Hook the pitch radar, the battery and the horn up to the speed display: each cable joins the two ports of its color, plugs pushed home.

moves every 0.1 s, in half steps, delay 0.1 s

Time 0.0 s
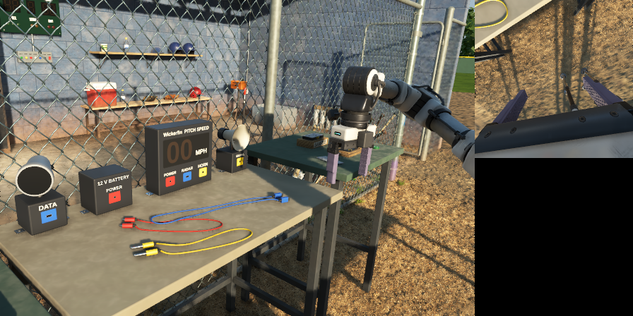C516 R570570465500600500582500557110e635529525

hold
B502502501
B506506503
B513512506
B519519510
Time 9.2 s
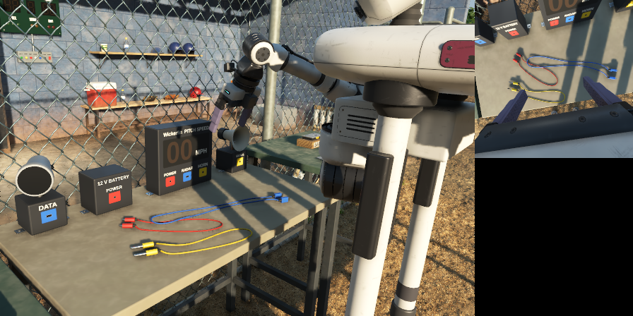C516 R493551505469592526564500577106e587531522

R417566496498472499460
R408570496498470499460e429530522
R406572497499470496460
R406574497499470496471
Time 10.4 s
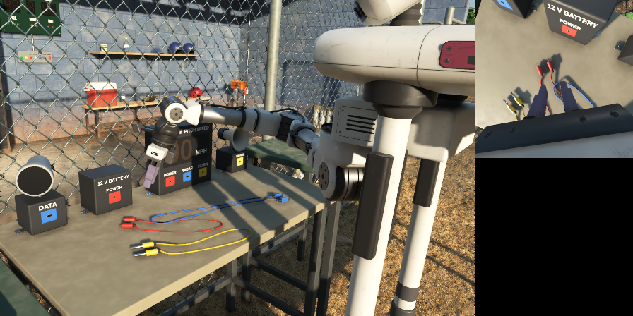C516 R437596503468595502506500600027e541553528

R438560499502484500500
R457550501500492500500
R475534500
R486522502
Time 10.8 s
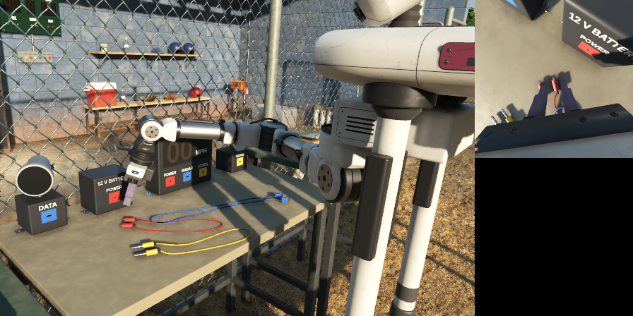C516 R423609502470595498493500600027e529560524

R494510500
hold
hold
hold
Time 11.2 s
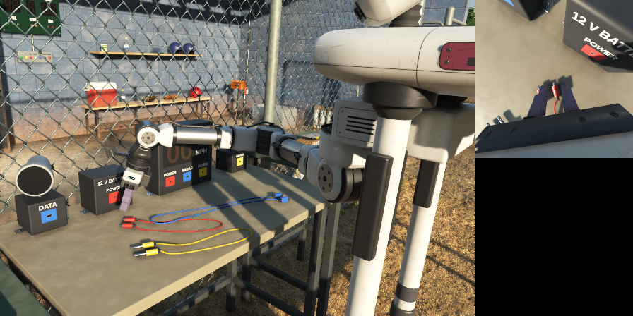C516 R421612502469595498493500600027e527562524

hold
R502502501500500508500
R506506500500498516500
R513510501499498527500
R516512500497496536500
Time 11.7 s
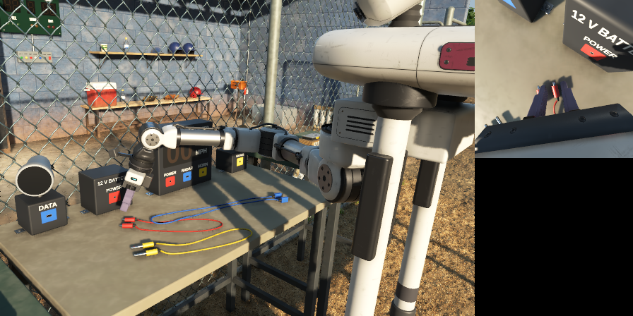C516 R422613503464593498493500600027e531564525

R516510500498496532500e572544515
R510506499498498523500e550526508
R504504499e526514504
hold
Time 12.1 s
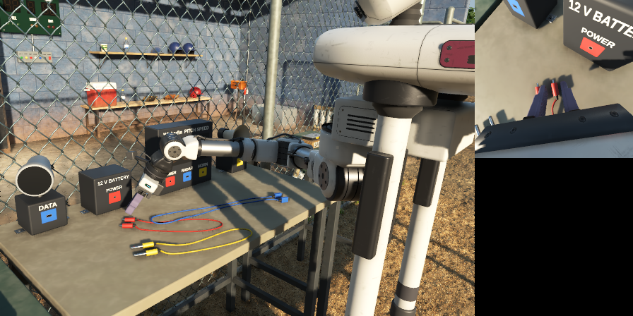C516 R425615502443582495491500600027e545573528

R500498500500500500500
hold
R500500500
hold
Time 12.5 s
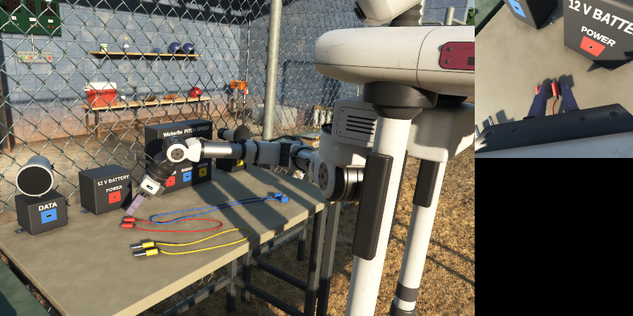C516 R425615502443582495491500600027e546573528

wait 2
R500510500
R500520500
R500528500
R500530500498500500500
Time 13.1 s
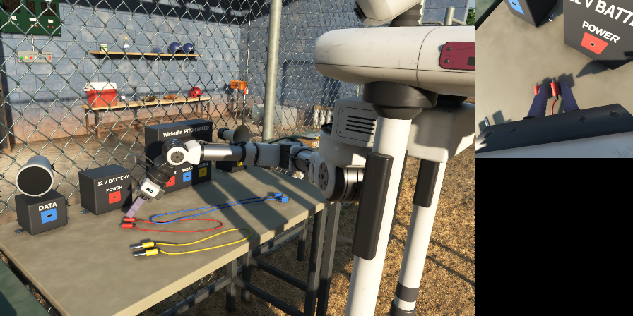C516 R425618502443582495491500600027e546574528

R500524502
R500514502
R500506500
hold
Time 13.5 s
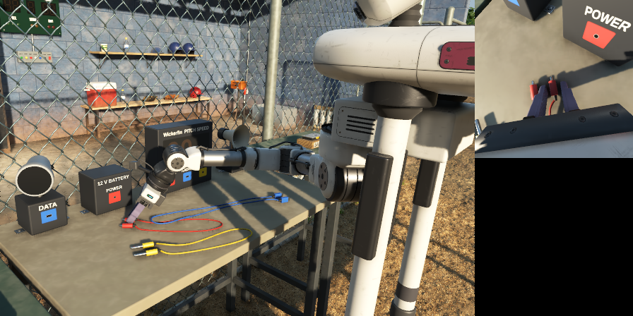C516 R425622503443582494491500600027e546578528

hold
R500500500500500500473
hold
hold
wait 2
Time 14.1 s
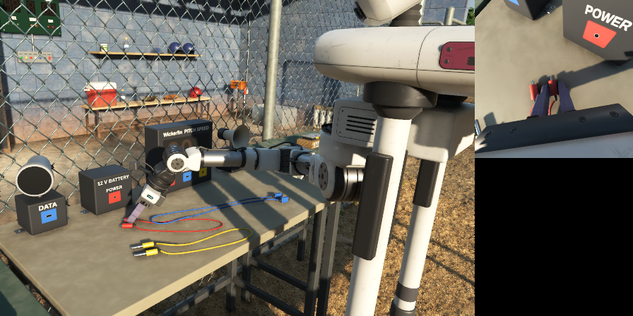C516 R425622503443582494491500600013e546578528

hold
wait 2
R500488500
R503472503500502500500
R504450507500508500500e501466506
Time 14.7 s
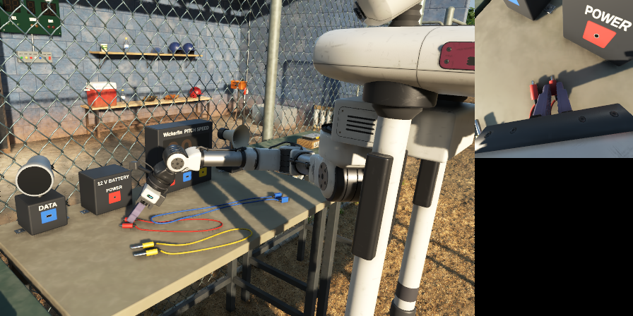C516 R425622503443582494491500600013e546577528

R508436515500512500500
R518430530500520500500
R530436554500530500500
R543452580500542500500e541466508
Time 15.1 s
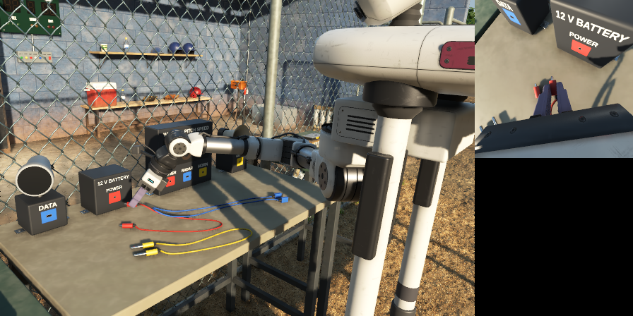C516 R427609506443582500500500600013e548570529

R551468596500548500500e547474507
R555478604500552500500e547480505
R558480605500552500500e544478503
R558480605500552500500
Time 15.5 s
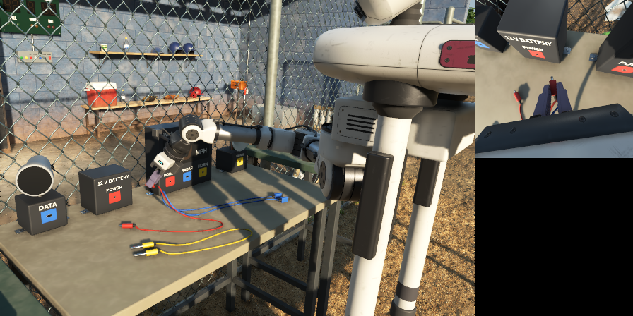C516 R439600528447582521538501592013e560563531

R557480601501548498500
R550484591500536498500e525484500
R542490576500524500500
R530494554502514500500
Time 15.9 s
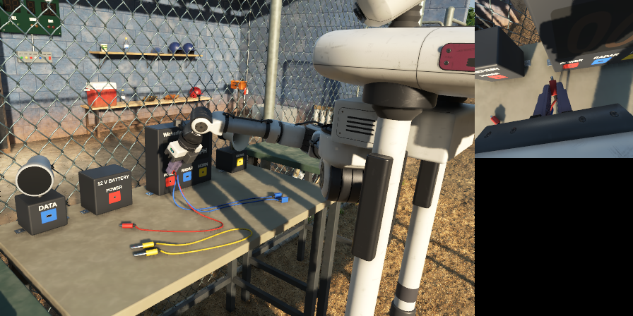C516 R450597547456582535563501578013e565561531

R519498532
R508500515500500500500
hold
hold
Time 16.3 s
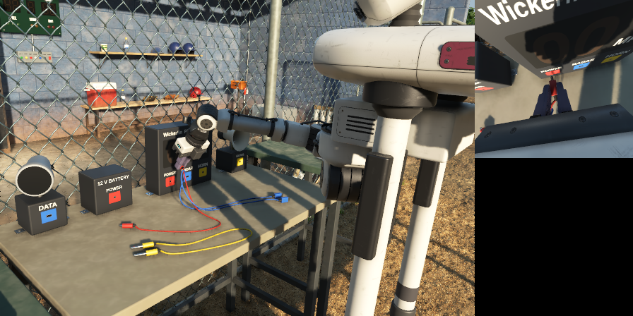C516 R454596555458582538568500574013e568561530

hold
hold
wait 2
R498514500
R496532501
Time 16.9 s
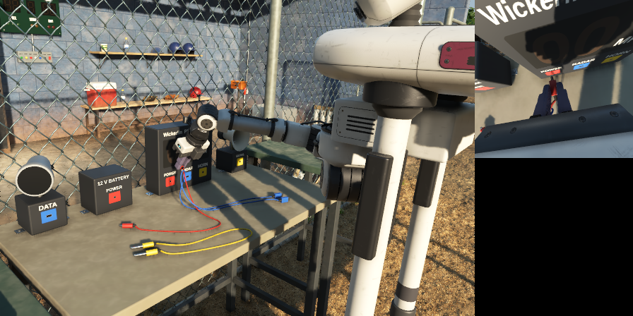C516 R454596555458582538568500574013e568561530

R495554503e494522500
R491568506500500498500e496526499
R488562509
R483546513
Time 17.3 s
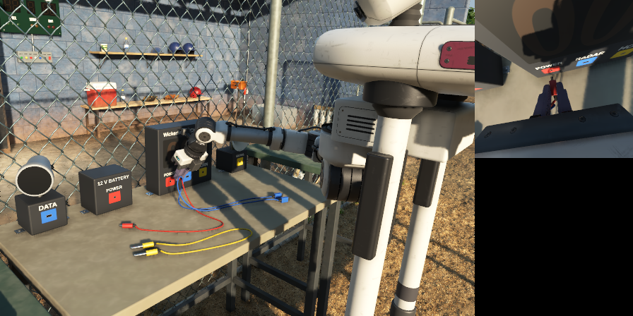C516 R453608556458583538568500574013e567566530

R481524515
R483510515
R487500514
R488498509
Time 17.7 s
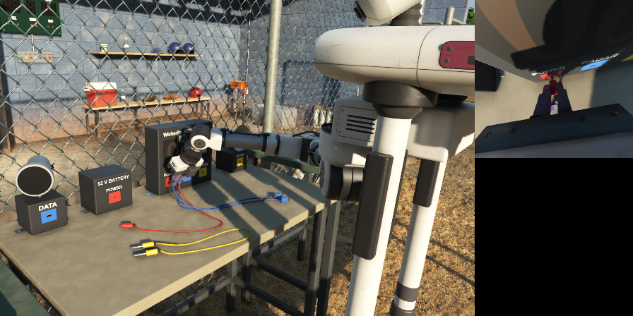C516 R449613559459583538568500574013e564570530

R488498511
R485500514
R485502514
R485502514
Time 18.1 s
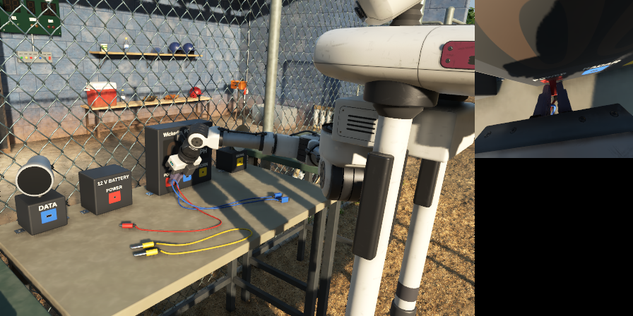C516 R447613561459583538568500574013e561569530

hold
R486502512
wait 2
R492502508
R497502503e506496500
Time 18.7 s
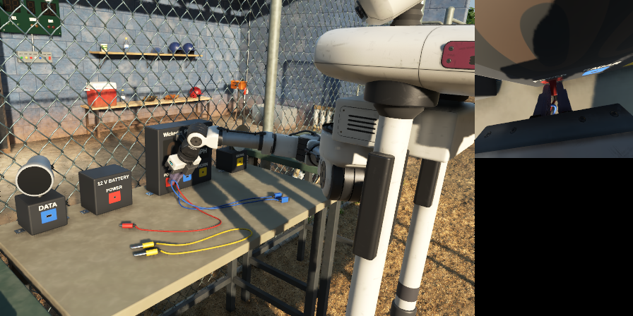C516 R447613561460584537567500574013e560569530

R500502500
R501502498
R501500498
hold
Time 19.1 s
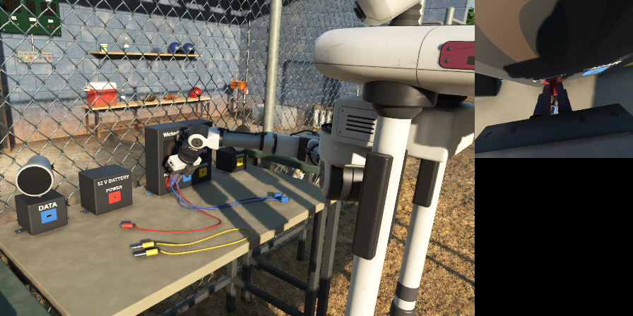C516 R447613561458582538568500574013e561569530

hold
R501500498500500500510
R501500498500500500509
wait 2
R502500500
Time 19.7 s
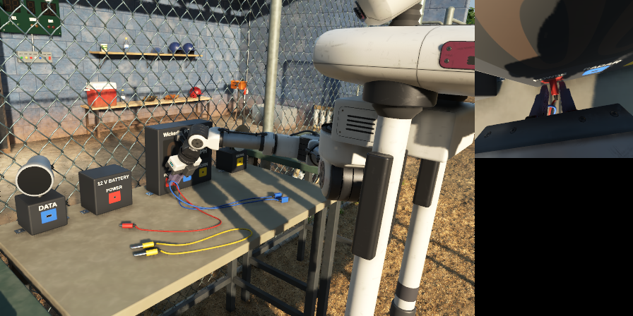C516 R447613560458582539568500574023e562569530

hold
R503494497500500500505
R509482494
R515462488
R523440478
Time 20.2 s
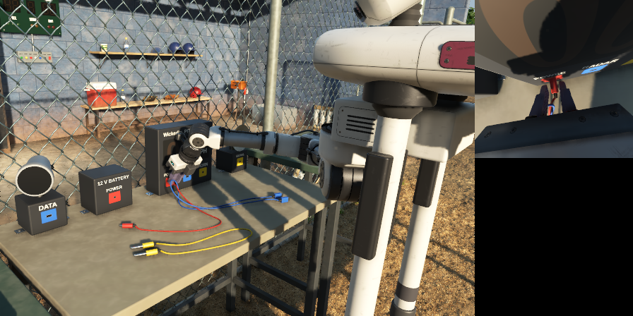C516 R448611560458582538568500574027e563568530

R521432462498494499500e519460501
R509436440497486495500
R485460417494474491500
R459492397493460489500e459490502
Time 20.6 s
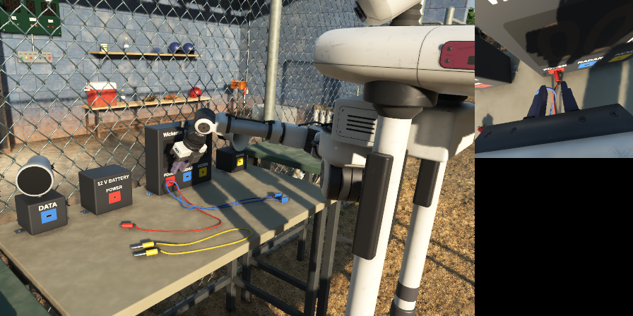C516 R452598552458583536564500577027e566561531

R445516388492454485500e440496501
R440522385492452485500e427498498
R439522383494452485500e418502494
R439520383496452484500e411500490
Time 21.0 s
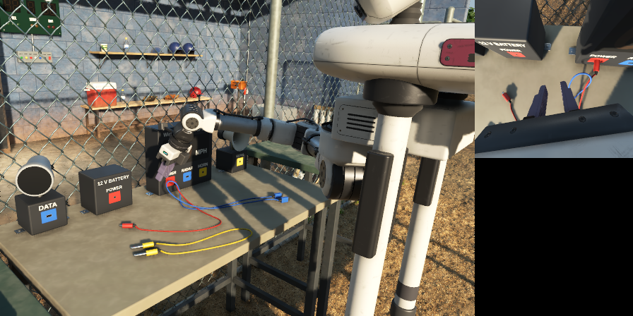C516 R442599528458589517537500593027e555560530

R440522387496452484500e407500482
R443524391498454484500e408502478
R454530407499464488500e420506477
R466538430500478492500e443512479
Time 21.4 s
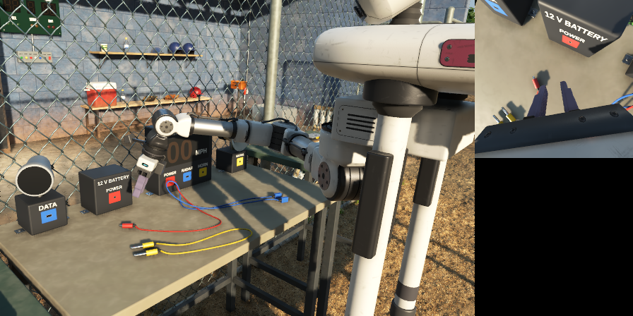C516 R429604504465594501502499600027e535560527

R479538458499488496500e468514488
R488528478
R494518491
hold
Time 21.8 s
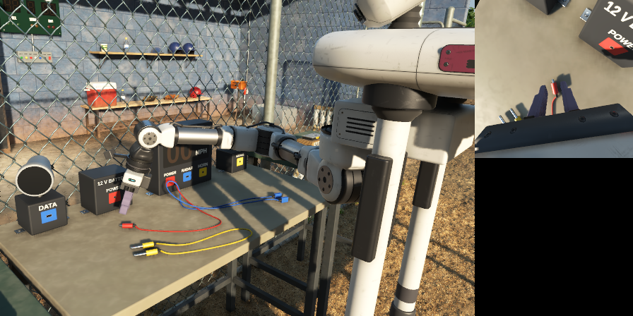C516 R423611493470595497490500600027e527562523

R500502500
hold
hold
hold
R504506501500500508500
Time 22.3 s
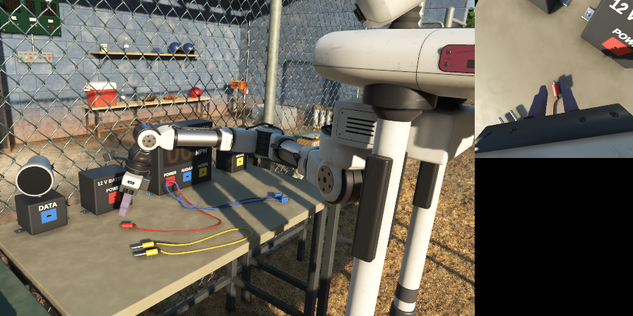C516 R423612493469595497491500600027e526563523

R508516500499500519500
R513528501497500530500
R515534500496500534500
R510532499497500528500
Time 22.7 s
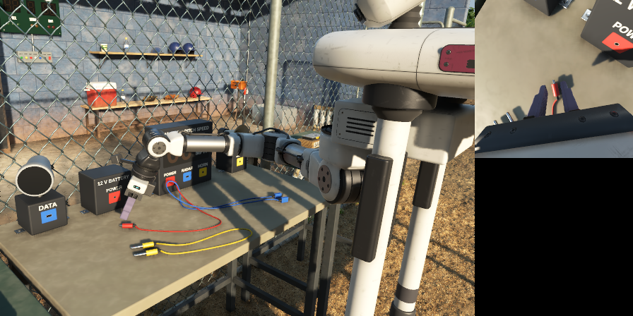C516 R425615493457590496491500600027e534569526

R504528499497500519500
R502520500499500513500
R502514501500500506500
R500506500
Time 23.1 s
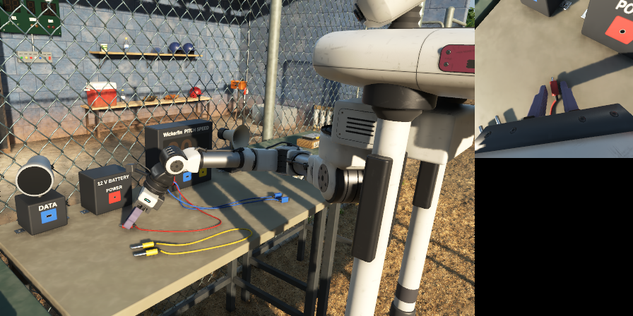C516 R426621493443582495491500600027e544578527

hold
hold
R500500500500500500473
hold
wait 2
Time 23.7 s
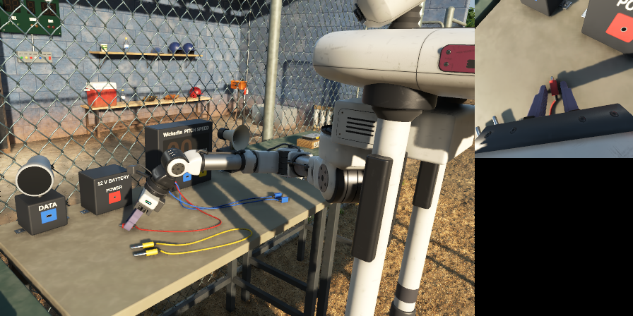C516 R426622493443582495491500600027e544579527

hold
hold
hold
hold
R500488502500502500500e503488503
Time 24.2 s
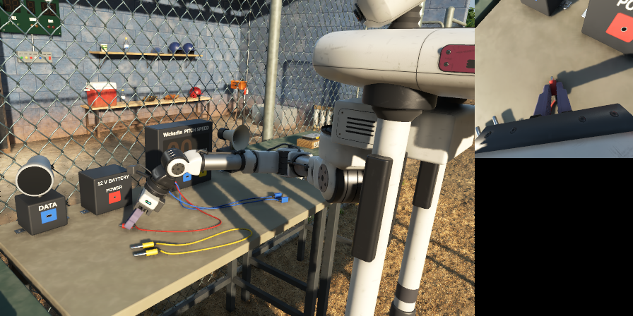C516 R426622493443582495491500600012e544579527

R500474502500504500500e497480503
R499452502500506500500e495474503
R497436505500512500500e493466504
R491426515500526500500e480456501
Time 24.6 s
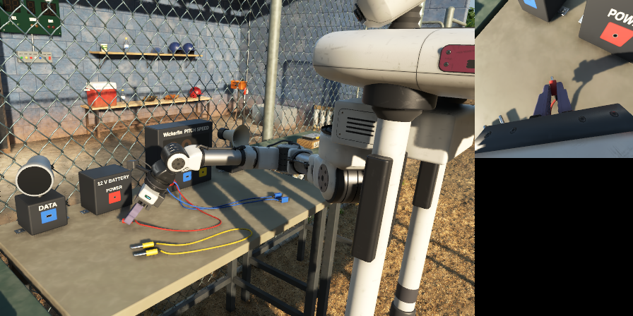C516 R426617493442582496493500600013e544576528

R487430524500542500500e473454499
R486446533500552500500e466460494
R485464537500556500500e458466490
R483474539500558500500e456468489
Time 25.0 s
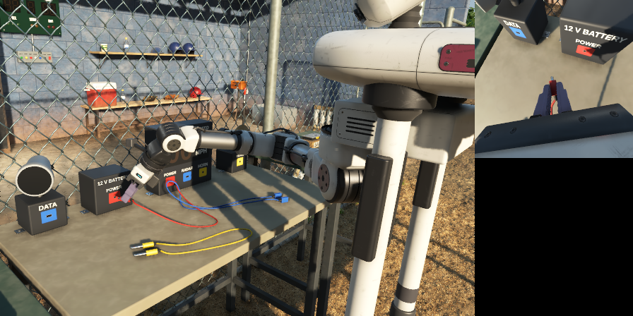C516 R424602498444582512521500598012e538567527

R481476540500558500500
R481476546500552500500
R477480549502542500500
R482490542502526500500
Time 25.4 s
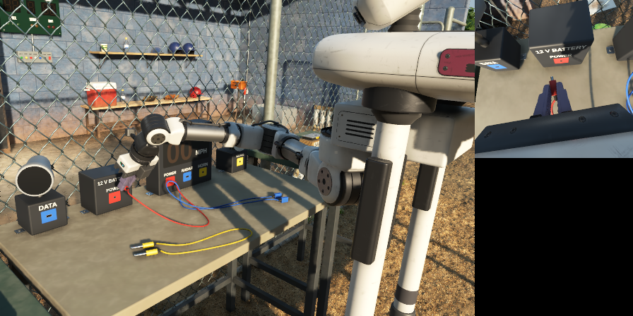C516 R419597508455582535562500579012e526560523

R487498528
R493500514500502502500
hold
hold
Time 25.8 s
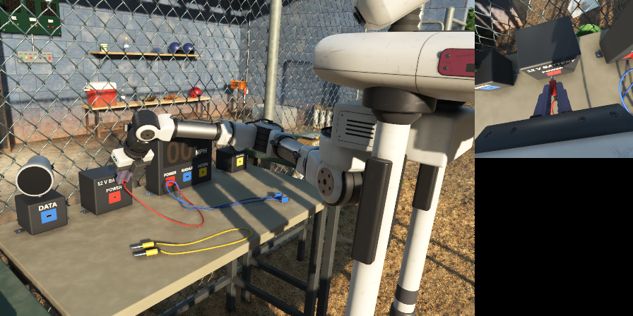C516 R417596513458582539568500573012e525560523

R500500500
hold
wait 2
R499514502
R499532502
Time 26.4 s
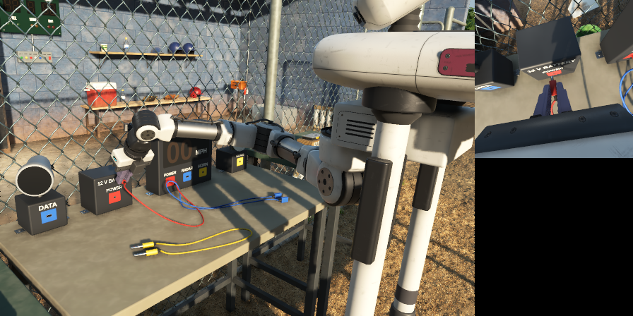C516 R417596513457582539568500573012e525560523

R497554505500500498500
R495568505498500499500e498532499
R490564511e495528497
R485546514
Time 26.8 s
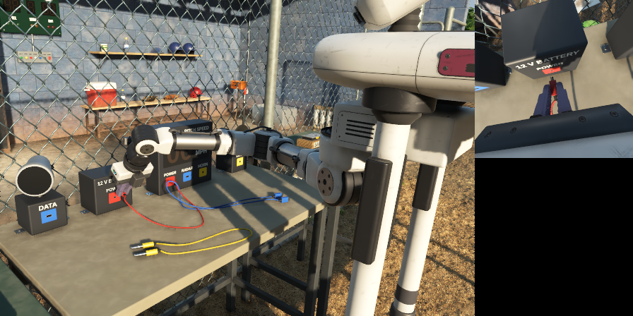C516 R416610515458582539568500573012e525567522

R483524515
R485510514
R487502514
R488498511
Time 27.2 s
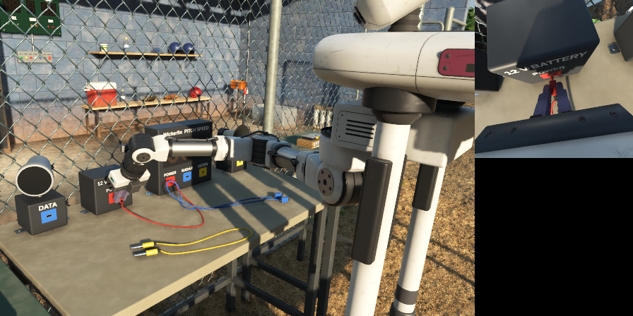C516 R413613518458582539568500573012e523569522

R488498511
R486498512
R485498514
R485500514
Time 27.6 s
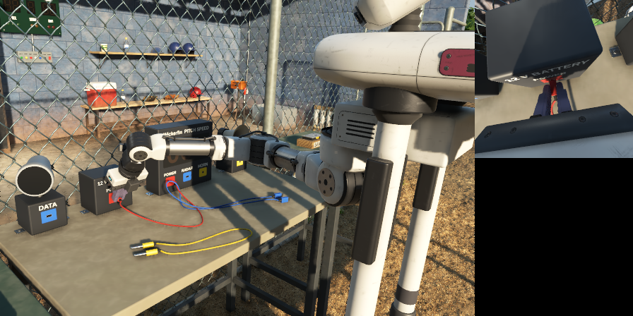C516 R411613519459583538568500573012e522569521

R488498511
hold
hold
R486500512
R485500514
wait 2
R490500509
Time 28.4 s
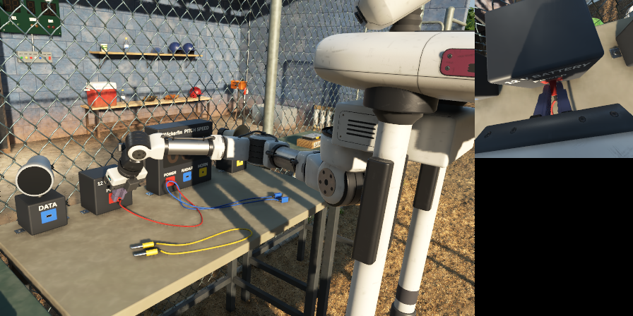C516 R411613520460584537568500574012e521569521

R495500505
R499500502e505496503
R502498500
hold
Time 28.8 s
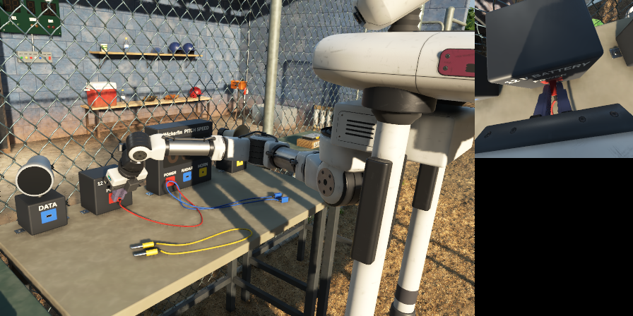C516 R411613520458583538568500573012e522569521

hold
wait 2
R501498498500500500510
R501498498500500500509
hold
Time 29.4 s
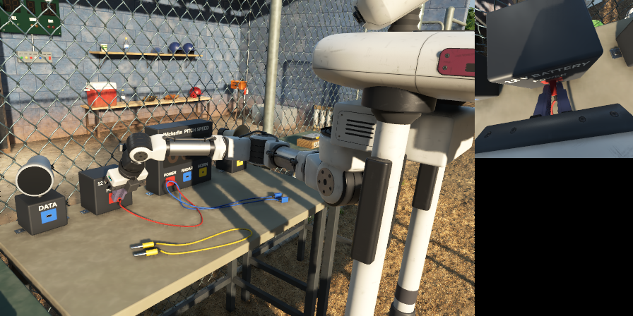C516 R411613520458582538568500574014e522569521

hold
hold
hold
R507492496
R517476485
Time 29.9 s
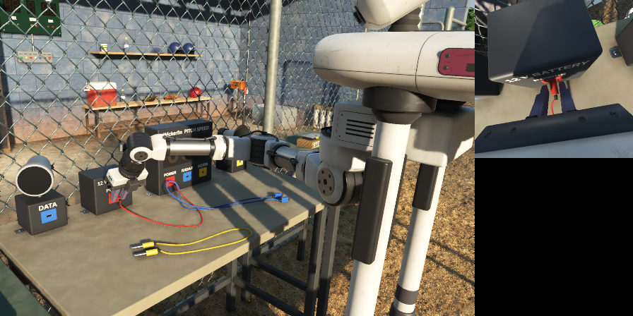C516 R411613519458582538568500574021e522569521

R532458471
R548444455e524468513
R554448451
R546468462
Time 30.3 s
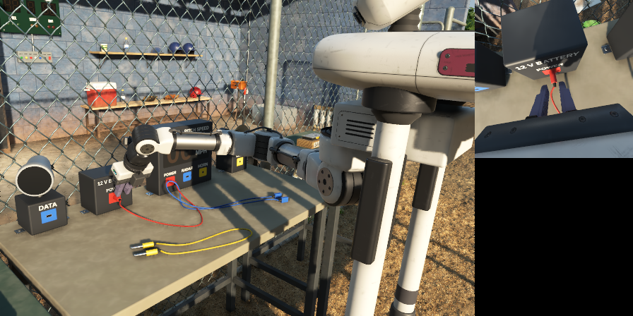C516 R417605513458582538568501574021e526565523

R527488477500500498500
R512498489
hold
R500500500
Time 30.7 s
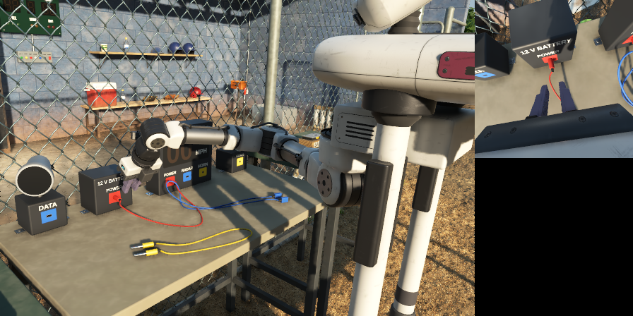C516 R424600507458582538568500574021e529563524

hold
B495499500
B484499500
B471498500
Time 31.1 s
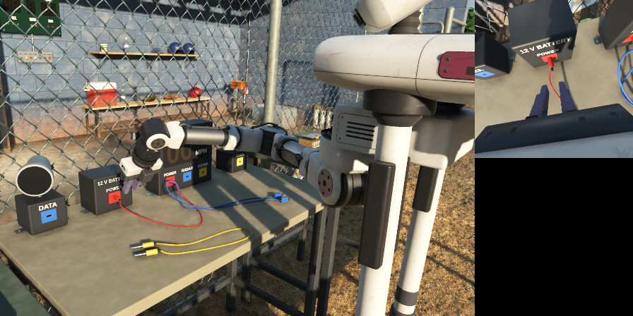C516 R426601506459583538568500574021e531563523

B466498500
B472498500
hold
hold
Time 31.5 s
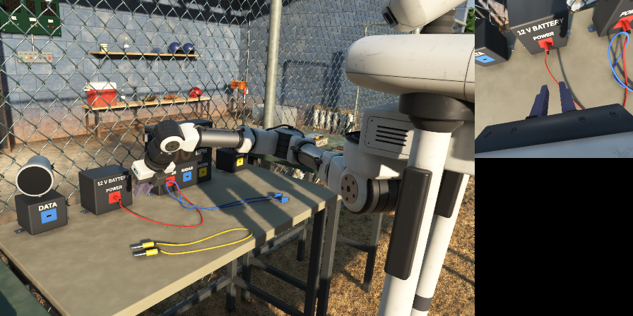C516 R435599499458582538568500574021e539563516

hold
hold
hold
hold
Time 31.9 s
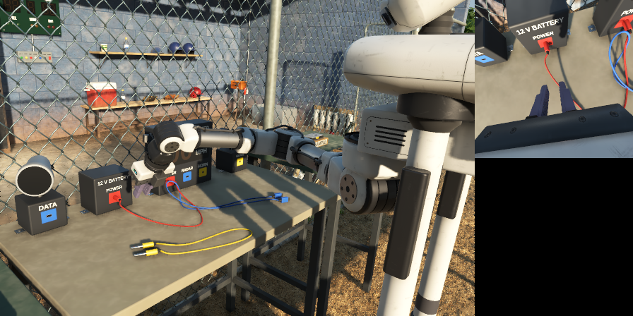C516 R434600499458582538568500574021e539563516

R500500502500500500488
R509490504
R521478509500502498500
R545470522497504497500
